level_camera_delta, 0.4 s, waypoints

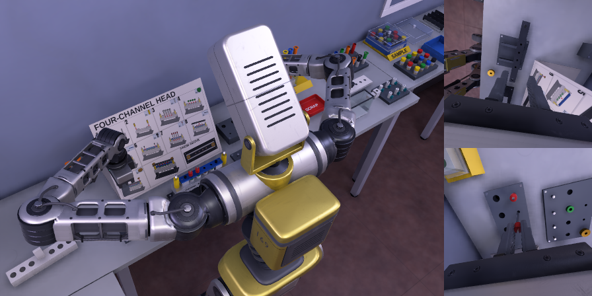R 145 1095 1137, 0 100 -1, 56 0 -83, 12. L -267 1029 715, 0 100 0, -56 0 83, 36. Base. Camera 1216, 2 76 65, 100 -3 0

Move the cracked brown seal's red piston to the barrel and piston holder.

R499507500500500500488 L500500500500500500500 B500500500
